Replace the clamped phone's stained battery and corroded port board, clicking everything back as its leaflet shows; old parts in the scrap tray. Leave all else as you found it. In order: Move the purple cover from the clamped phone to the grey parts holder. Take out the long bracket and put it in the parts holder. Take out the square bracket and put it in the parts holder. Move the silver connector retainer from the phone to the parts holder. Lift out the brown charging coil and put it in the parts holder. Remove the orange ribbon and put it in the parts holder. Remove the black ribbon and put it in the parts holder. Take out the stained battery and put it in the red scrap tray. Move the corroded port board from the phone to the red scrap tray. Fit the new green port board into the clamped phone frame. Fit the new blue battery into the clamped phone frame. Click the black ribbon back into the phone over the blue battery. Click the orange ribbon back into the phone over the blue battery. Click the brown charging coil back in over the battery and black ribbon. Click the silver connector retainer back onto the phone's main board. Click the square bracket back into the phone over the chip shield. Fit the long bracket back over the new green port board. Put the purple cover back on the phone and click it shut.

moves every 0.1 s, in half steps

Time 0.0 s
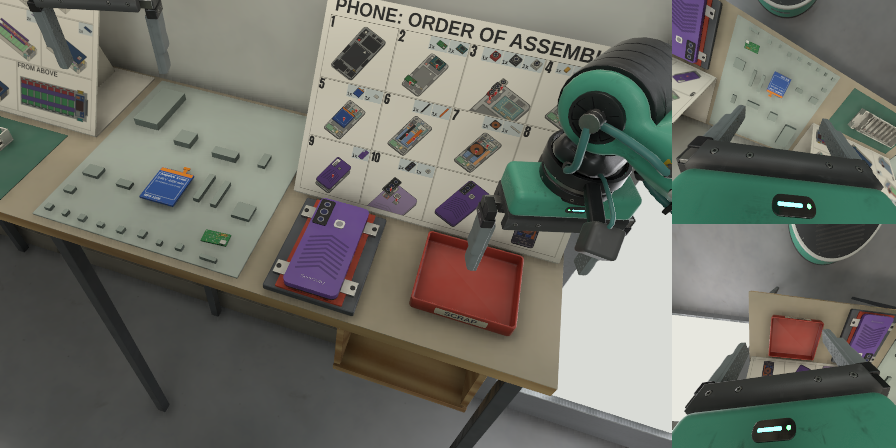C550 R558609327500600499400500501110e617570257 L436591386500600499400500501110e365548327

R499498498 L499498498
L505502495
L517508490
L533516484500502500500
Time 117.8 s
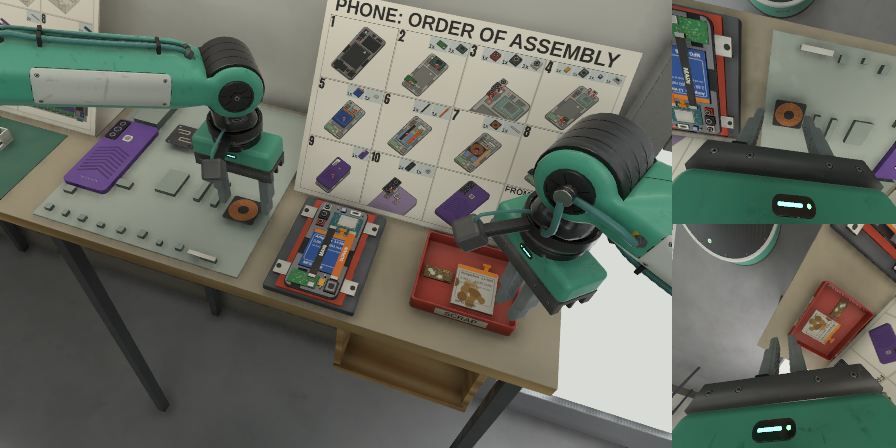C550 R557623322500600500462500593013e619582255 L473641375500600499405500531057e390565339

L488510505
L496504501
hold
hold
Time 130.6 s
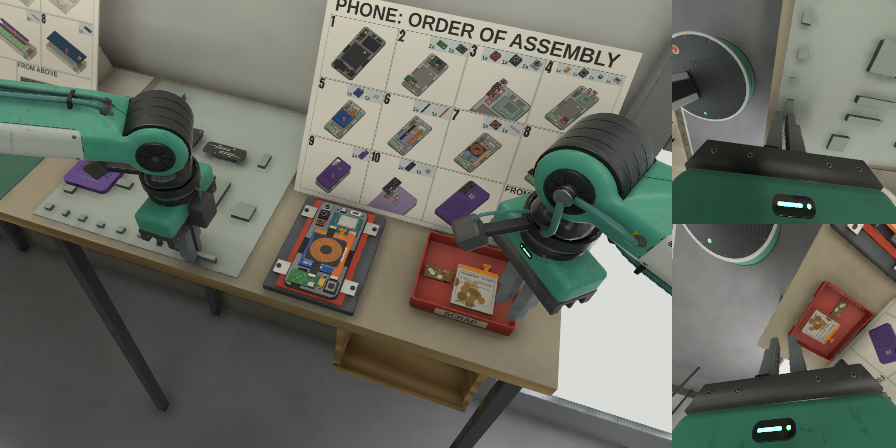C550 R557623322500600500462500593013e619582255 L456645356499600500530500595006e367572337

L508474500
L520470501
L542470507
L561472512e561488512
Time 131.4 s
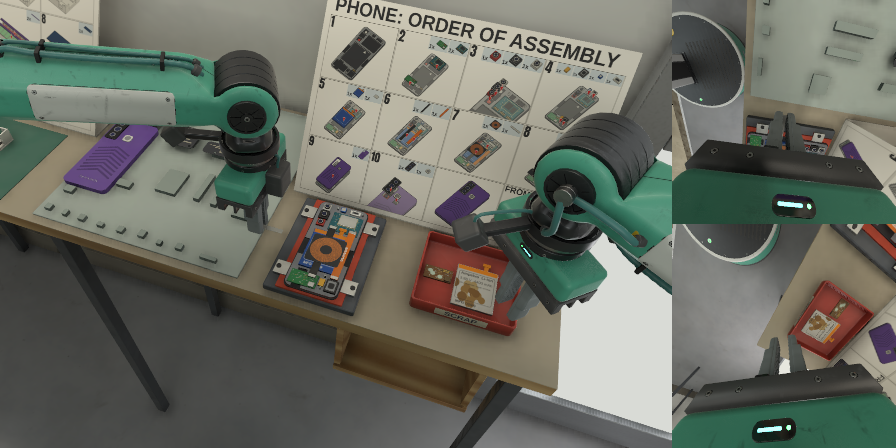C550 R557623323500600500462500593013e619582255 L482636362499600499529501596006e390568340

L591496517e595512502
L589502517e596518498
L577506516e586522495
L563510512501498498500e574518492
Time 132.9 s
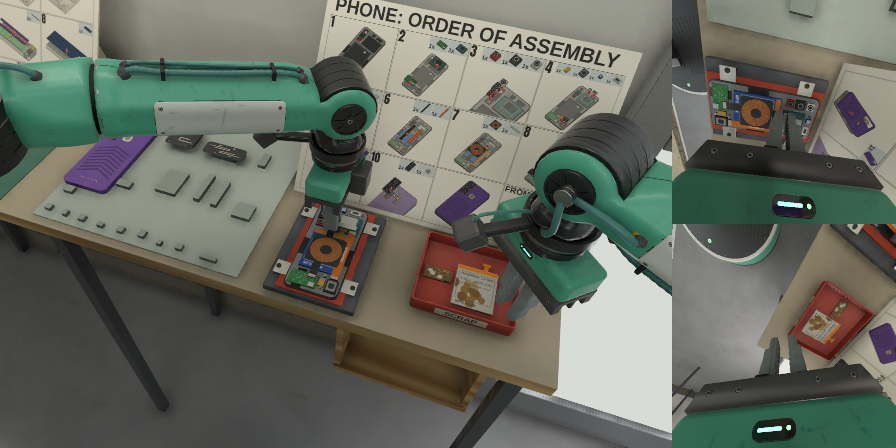C550 R557623322500600500462500593013e619582255 L506641367500600499530501596006e418574338

L500510500
L498506499
hold
L499502498501502498510
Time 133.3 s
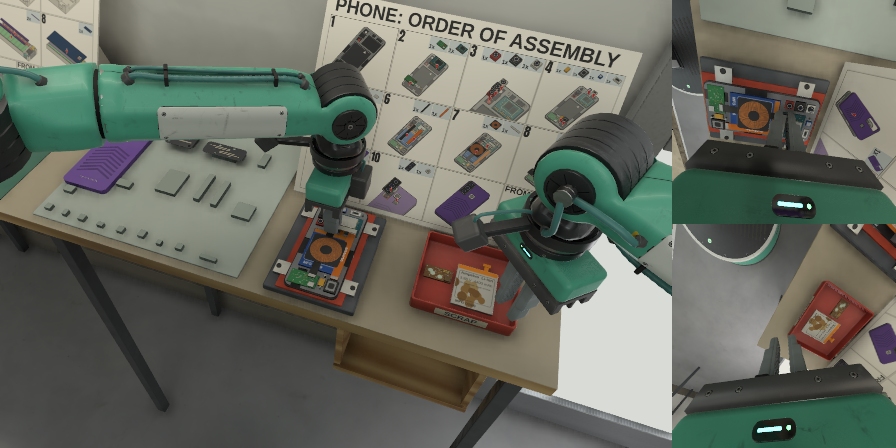C550 R557623322500600500462500593013e619582255 L506642367500600499530501595007e418576338

L499500498501502498506
L499498498500500500500
hold
hold
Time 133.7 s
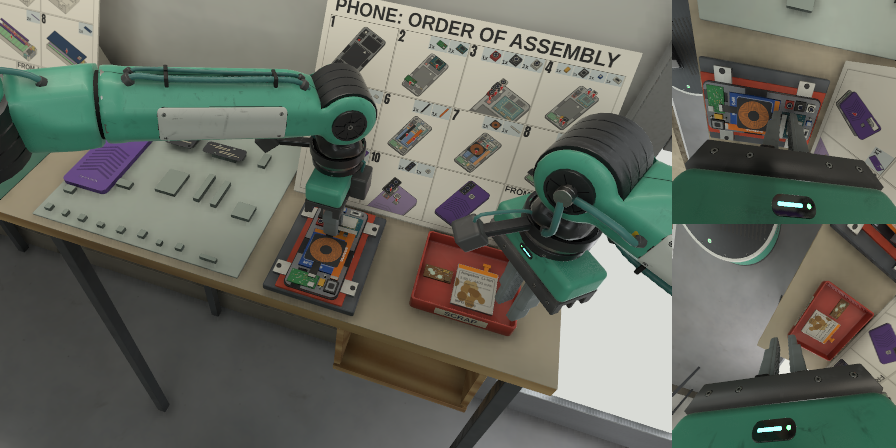C550 R557623322500600500462500593013e619582255 L506643367500600499531501595012e418576338

L501494496
L507488496
L514490493
L518494492
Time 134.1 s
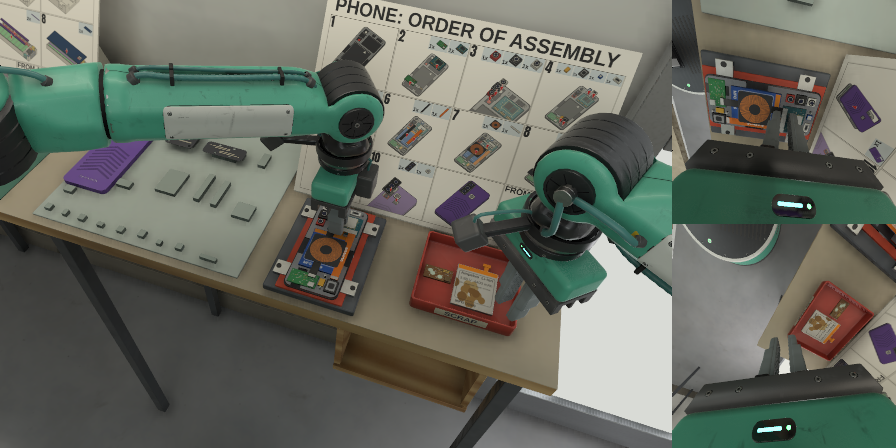C550 R557623322500600500462500593013e619582255 L509641366500600499531501595012e420575338

L512498493
hold
hold
L496498499500500500488
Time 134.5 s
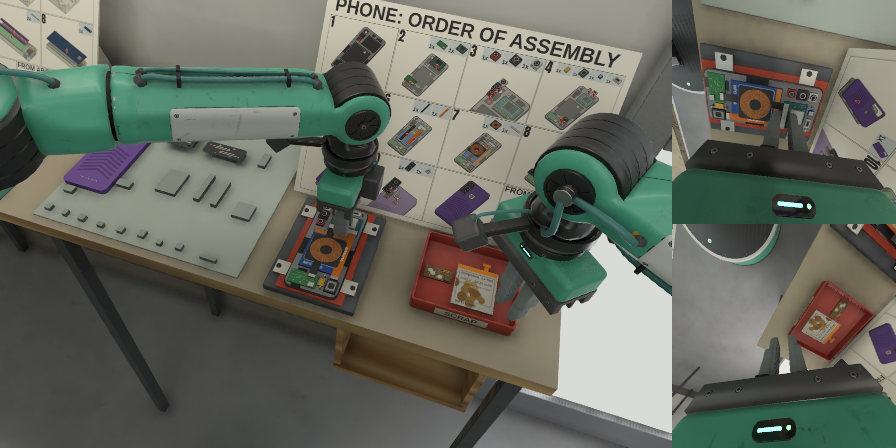C550 R557623322500600500462500593013e619582255 L510641366500600499531501595012e421576338

hold
hold
hold
hold
L499502498
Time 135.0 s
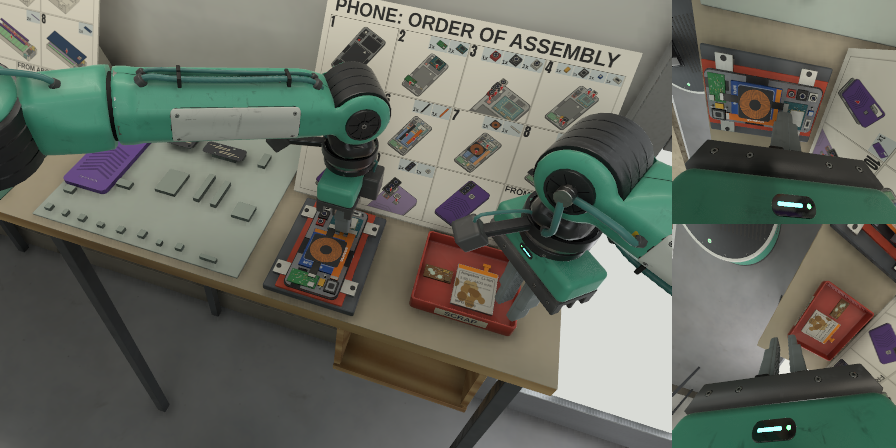C550 R557623322500600500462500593013e619582255 L510641366500600499531501595000e421576338

L499506498
L499508498
L499510498
L499514498
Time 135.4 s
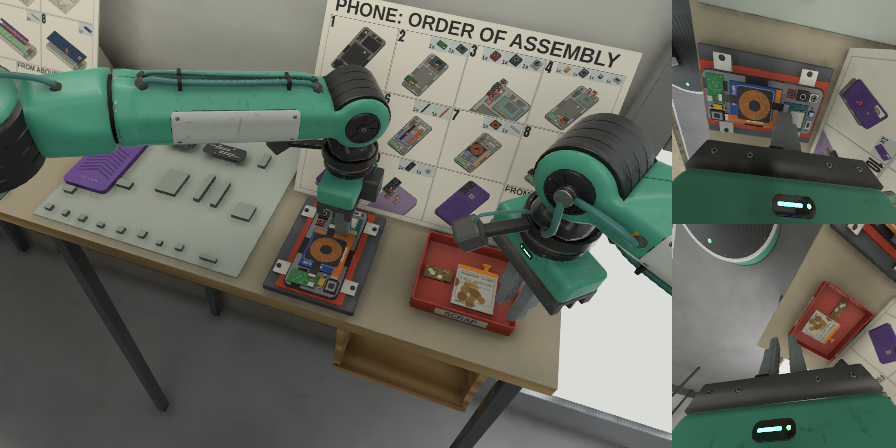C550 R557623322500600500462500593013e619582255 L510642366500600500531500595000e422576338

L499518498
L499520498
L499518498
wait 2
L499510498
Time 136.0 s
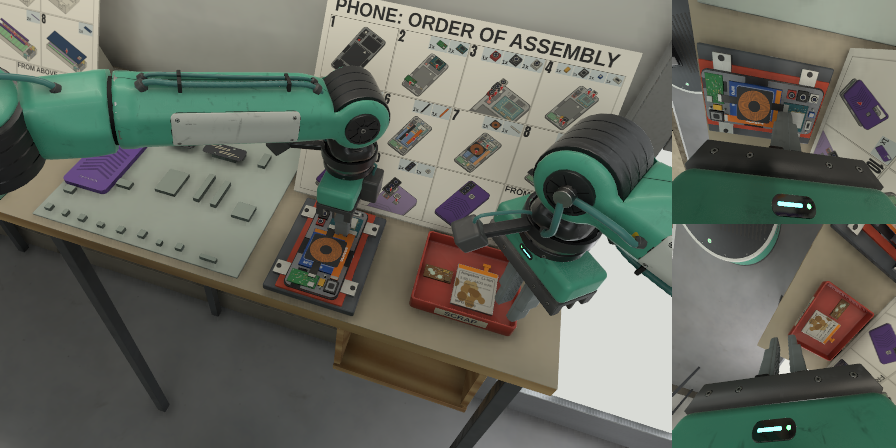C550 R557623322500600500462500593013e619582255 L510642366500600500531500595000e422577338

L499500498
L499492498
L496482499e501488498
L487472503e494480498
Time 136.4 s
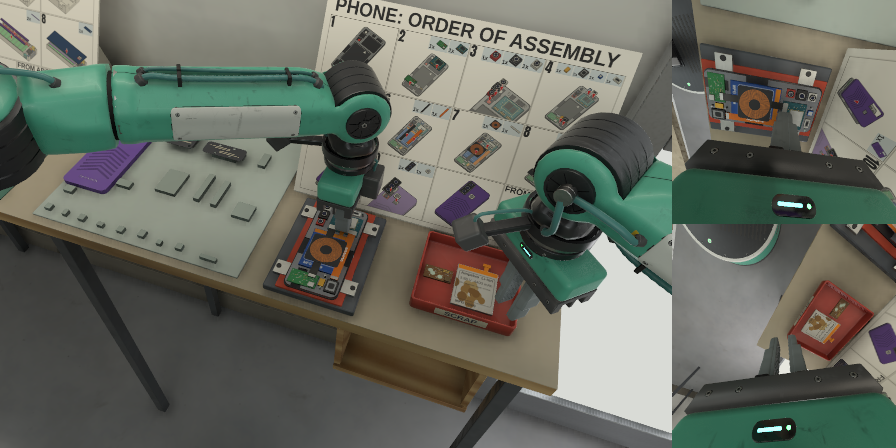C550 R557623323500600500462500593013e619582255 L509640366500600499531501595000e421576338

L475468510502500501540
L457472522500500500540
L442478534500500500540
L426484547500500500527
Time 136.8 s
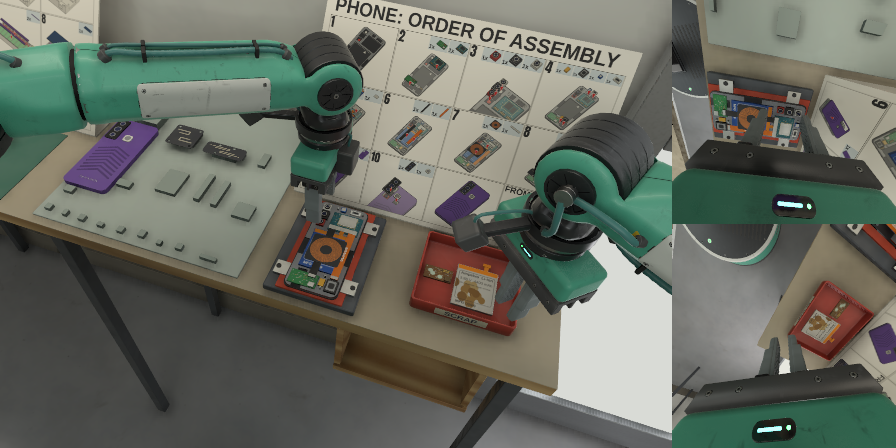C550 R557623322500600500462500593013e619582255 L499635372500600500531501595057e414572339

L419488549e442498508
L416494553e445498506
L416496553e447502505
L418500555e451508504
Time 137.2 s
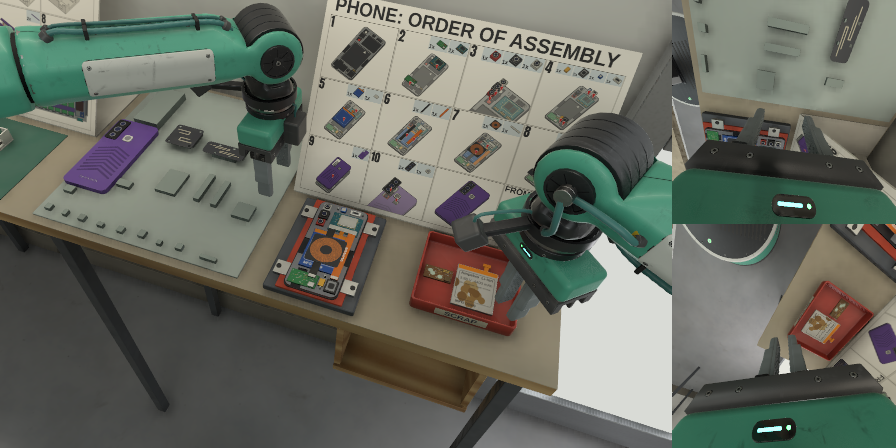C550 R557623322500600500462500593013e619582255 L481634384500600499531501595057e401572340

L419502558e458512504
L419502556e462510503
L419504556e465512501
L421504558e471514501
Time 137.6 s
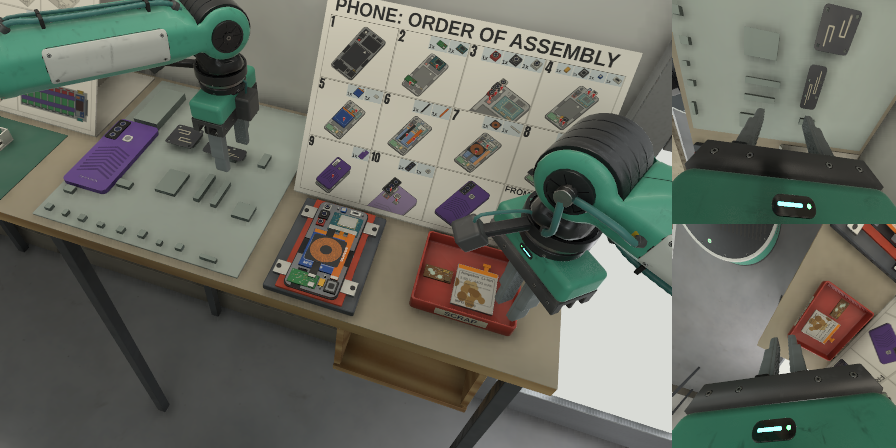C550 R557623322500600500462500593013e619582255 L464635397500600499531501595057e391574341

L423506559e477514500
L422510560e485516502
L425512559e489520501
L433514551e497520503
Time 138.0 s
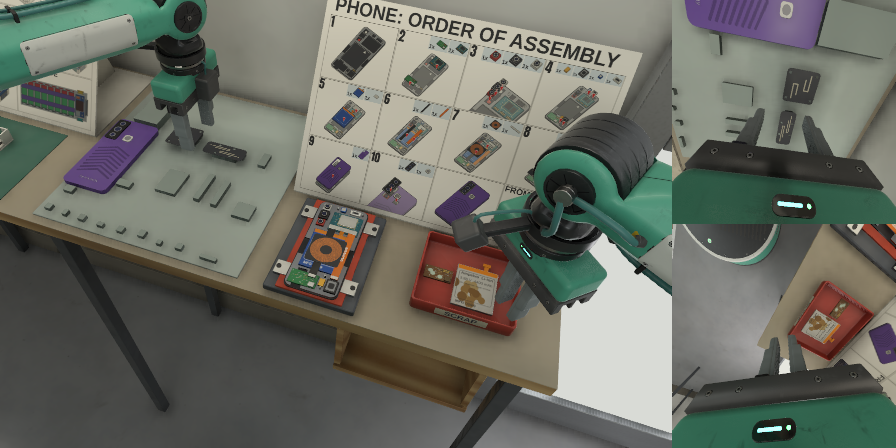C550 R557623322500600500462500593013e619582255 L448638410500600499531501595057e386577341

L446516540
L464516528
L479514517
L490508506
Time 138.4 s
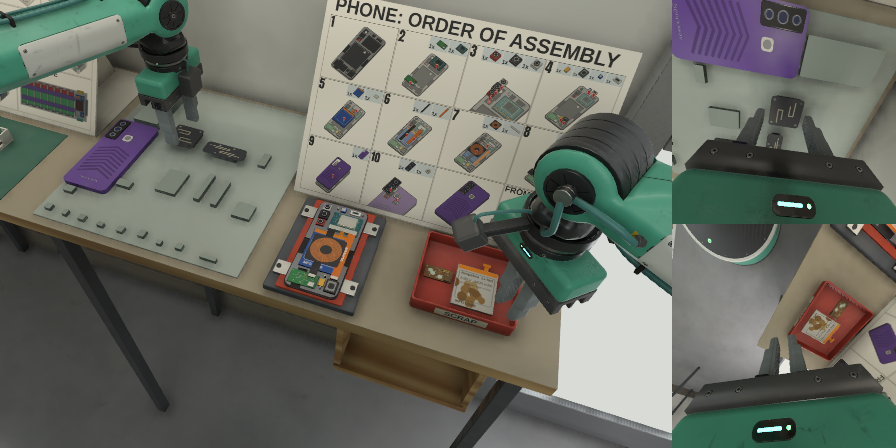C550 R557623322500600500462500593013e619582255 L441642416500600499531501595057e386580341

L496502501
L497500497
hold
hold
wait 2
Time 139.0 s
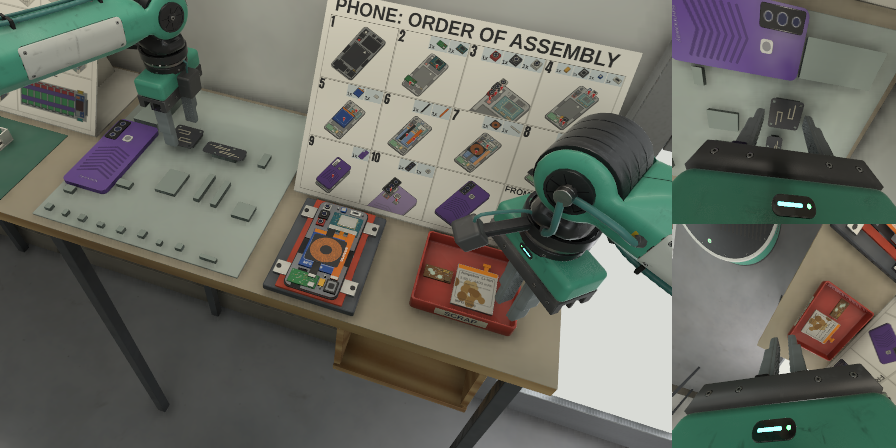C550 R557623322500600500462500593013e619582255 L441642416499600499531501595057e386581341

L500504500
L500512500
L500514500
L499510498
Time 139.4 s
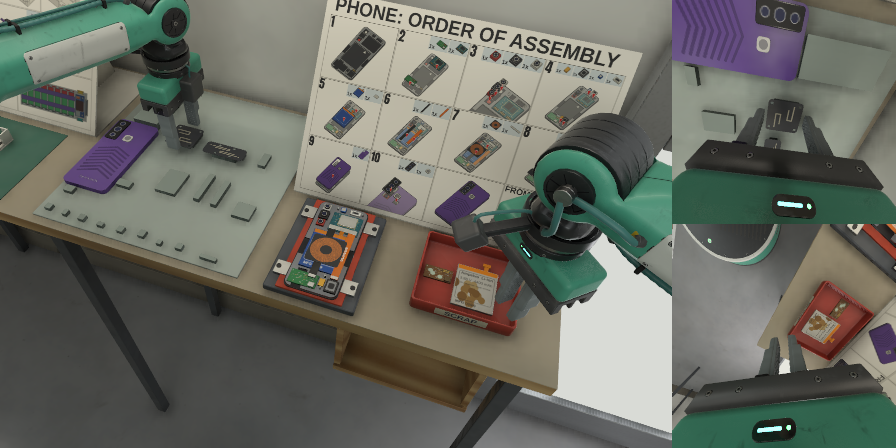C550 R557623322500600500462500593013e619582255 L441645417499600499531501595057e386582342

L499506498
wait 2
L497498497500500500460
L497498497500500500460
L499498498500500500460
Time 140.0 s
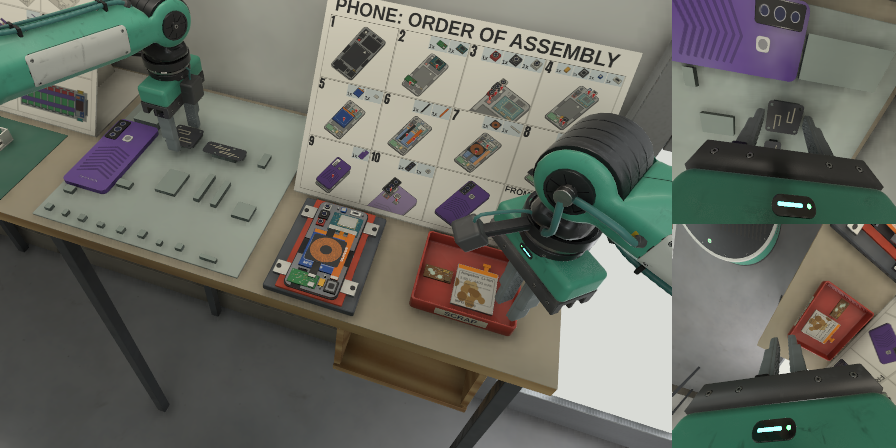C550 R557623322500600500462500593013e619582255 L441645417499600499531501595057e386583342

L499498498
L499498498501500498460
L497498497501500498490
L497498497500500500490
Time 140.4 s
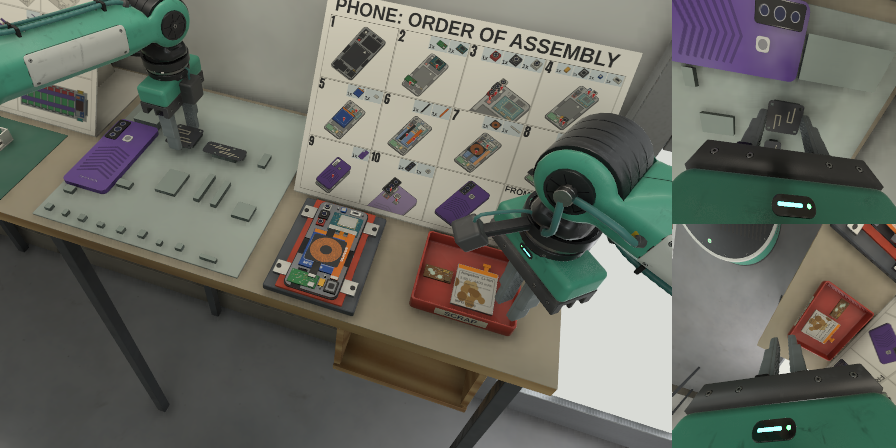C550 R557623322500600500462500593013e619582255 L441645417500600499531501595049e386583342

L499498498500500500490
hold
hold
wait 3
L499492498
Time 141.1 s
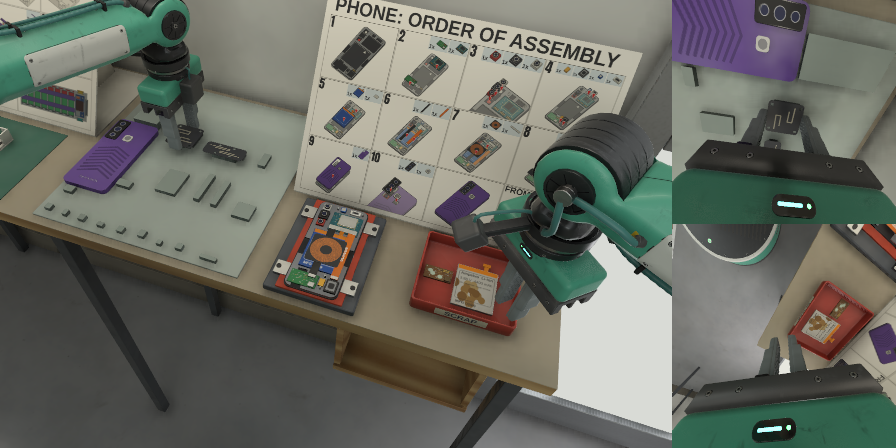C550 R557623322500600500462500593013e619582255 L441645417500600499531501595049e386583342

L499484496
L505474489
L516470479
L532470465e506478500
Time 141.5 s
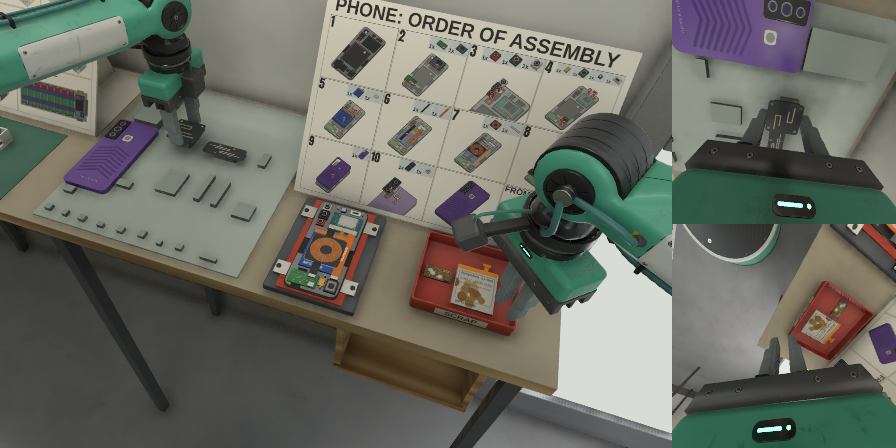C550 R557623322500600500462500593013e619582255 L444640414500600499531501595049e386580341

L547474452e507478498
L560478443500498500500e515482500
L568482437e522486502
L572486436e527488501
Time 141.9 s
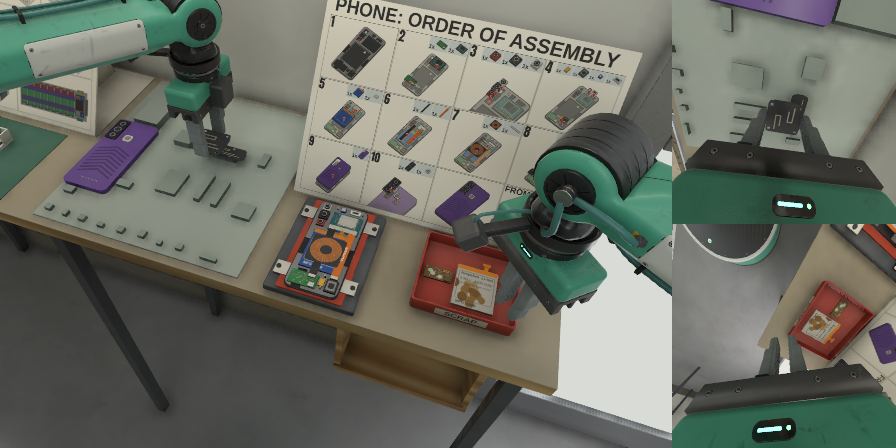C550 R557623322500600500462500593013e619582255 L458636402500600500530501595049e387575341

L574492437e531492500
L576492439e539492500
L577494441
L579494444
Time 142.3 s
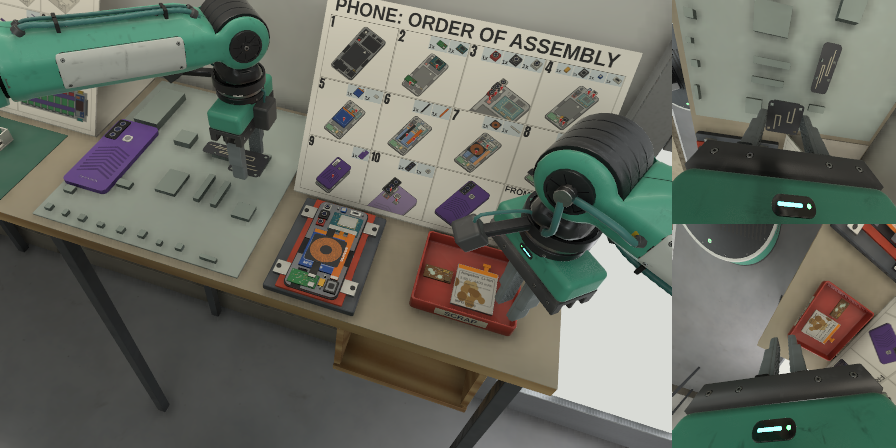C550 R557623322500600500462500593013e619582255 L475635389500600499530501595049e394573341

L579498444500498500500
L580498446e561496495
L581500449
L583502451
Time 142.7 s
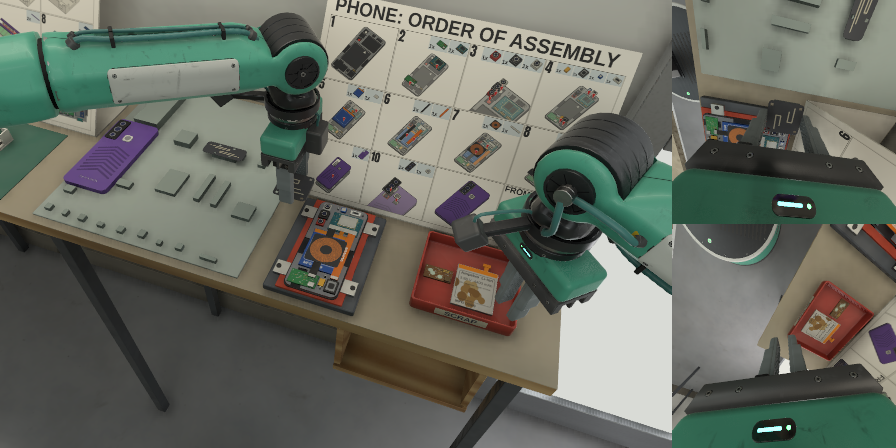C550 R557623322500600500462500593013e619582255 L493635378499600499529501596049e407572340

L582506455
L572510463e565512488
L559512470e559506486
L540512479e542512490
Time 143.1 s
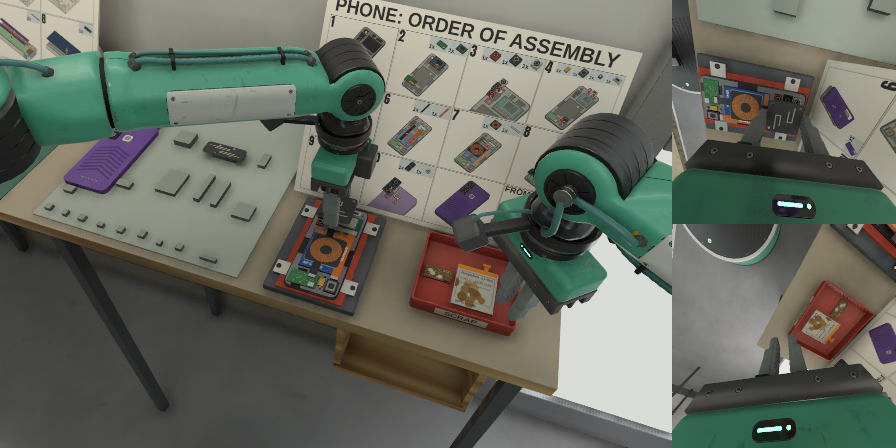C550 R557623322500600500462501593013e619581255 L509638371499600499529501596049e421574337

L524512488e524516494
L510508494e516508496
L501504498e509504498
hold
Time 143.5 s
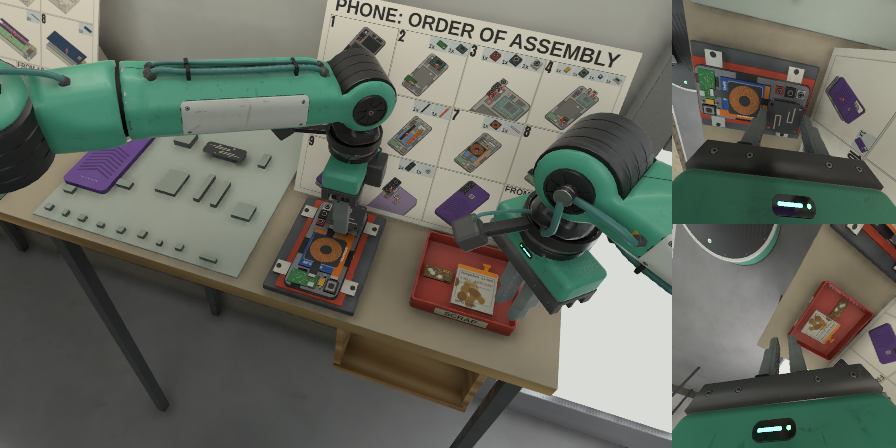C550 R557623322500600500462500593013e619582255 L511640370500600499529501596049e424575337

hold
hold
hold
L499498498
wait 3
L498506499
L500512500500502500500
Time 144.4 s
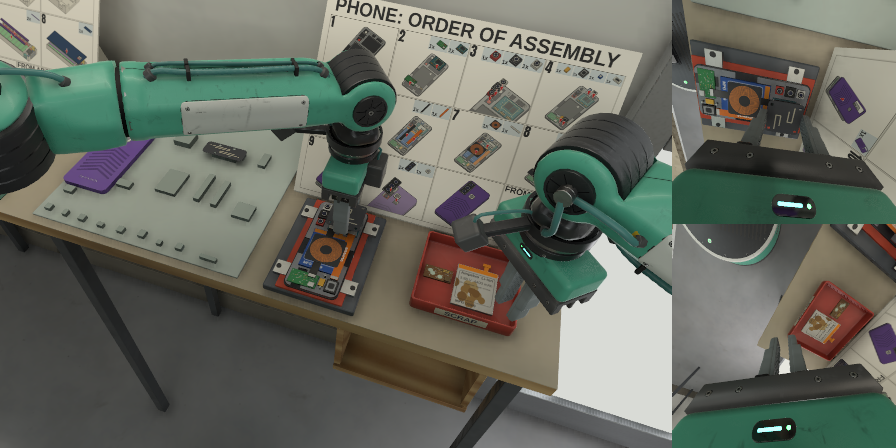C550 R557623322500600500462500593013e619581255 L511640370500600499529501596049e424576337

L500512500
L498506499
L497502497
L497502497500500500510
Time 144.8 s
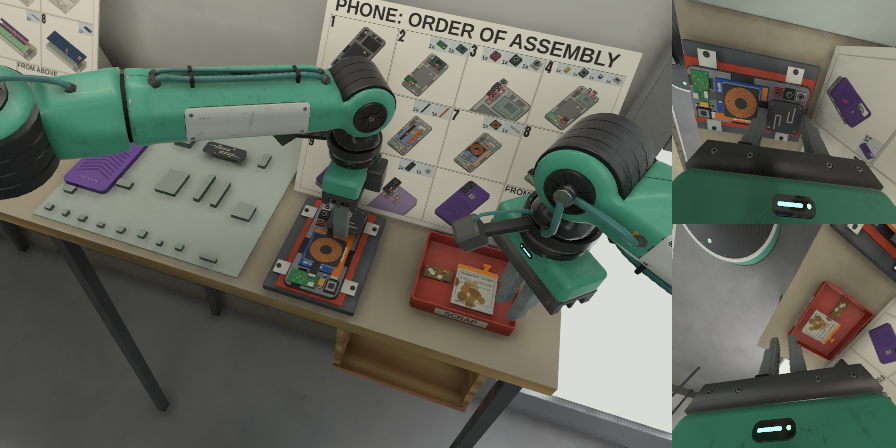C550 R557623322500600500462500593013e619581255 L511642370499600499530501595049e425577337

L499500498500500500506
hold
hold
L498498499
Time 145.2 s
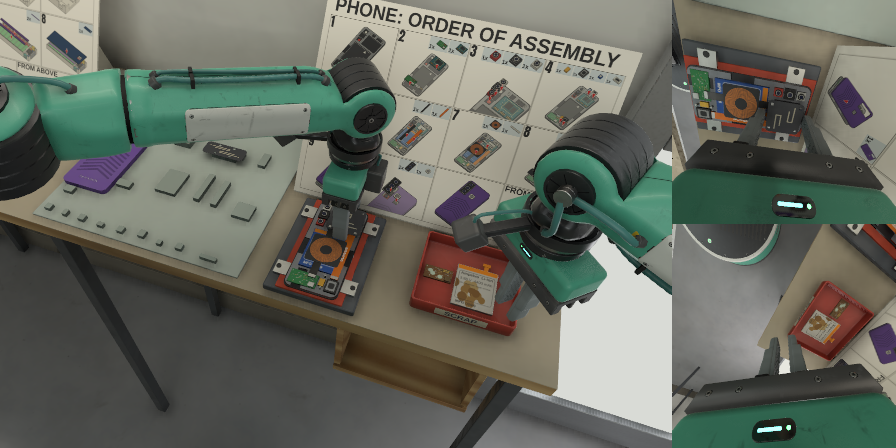C550 R557623322500600500462500593013e619581255 L511643370499600499530501595055e425577337

L498492499
L499486498
hold
L497494497
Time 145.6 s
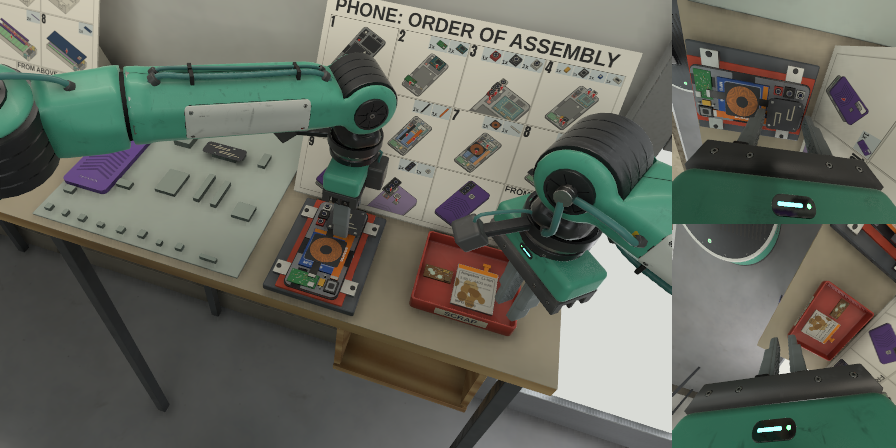C550 R557623322500600500462500593013e619581255 L511641370499600499530501595055e425577337

L497498497501500498469
hold
L498498499
hold
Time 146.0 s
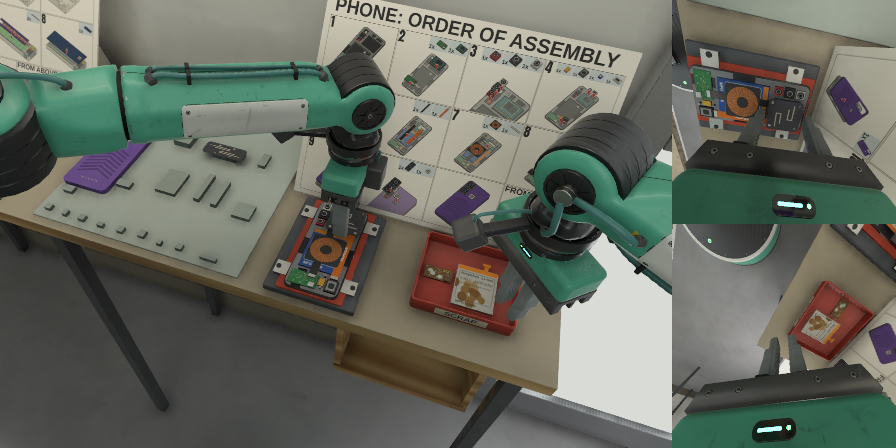C550 R557623322500600500462500593013e619581255 L511641370500600499530501595055e424577337

L499498498
hold
hold
hold
hold
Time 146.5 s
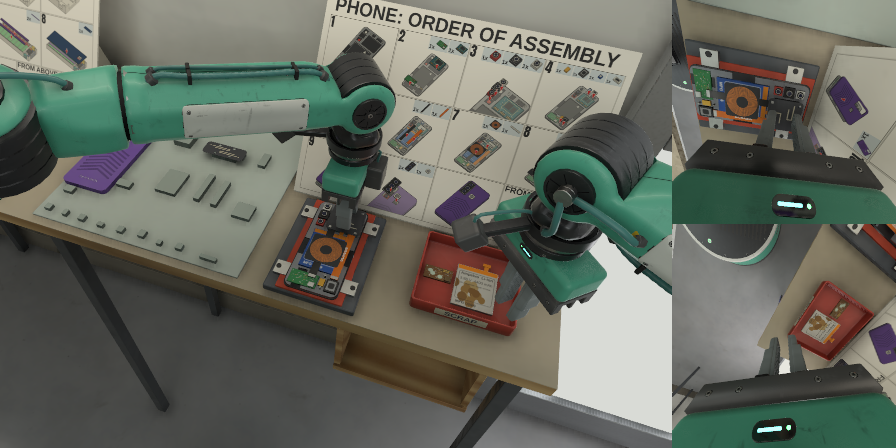C550 R557623322500600500462500593013e619581255 L511641370500600499530501595024e424577337

L499502498
L499506498
L497508497
L496510499
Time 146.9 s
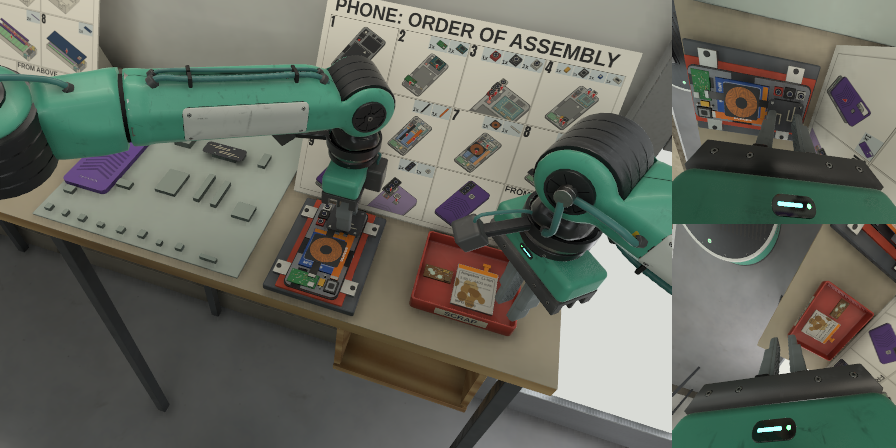C550 R557623322500600500462500593013e619581255 L511642370500600500530500595024e424577337

L498516499
L498524499
hold
hold
L497512497
